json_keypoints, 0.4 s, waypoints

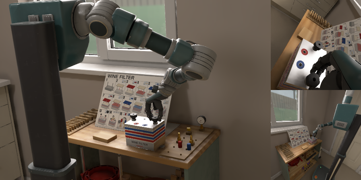R 433 -187 138, -1 0 -100, 37 93 0, 24, tips 11 23 124, 24 62 125, 7 62 124, -10 42 56, -22 42 51. Base. Camera -971 -699 701, 89 38 -27, 37 -93 -7
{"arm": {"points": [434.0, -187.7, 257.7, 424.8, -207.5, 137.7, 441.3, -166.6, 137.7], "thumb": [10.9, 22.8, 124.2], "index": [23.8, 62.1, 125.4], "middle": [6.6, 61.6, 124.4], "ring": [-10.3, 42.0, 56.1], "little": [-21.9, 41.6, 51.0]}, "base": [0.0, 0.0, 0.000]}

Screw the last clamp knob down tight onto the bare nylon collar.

{"arm": {"points": [432.9, -186.2, 257.8, 425.2, -197.7, 137.8, 439.0, -173.6, 137.8], "thumb": [25.1, 56.8, 112.6], "index": [21.4, 46.8, 119.9], "middle": [5.4, 50.0, 119.7], "ring": [-10.6, 42.2, 55.9], "little": [-21.3, 40.8, 51.5]}, "base": [0.0, -0.1, 0.000]}
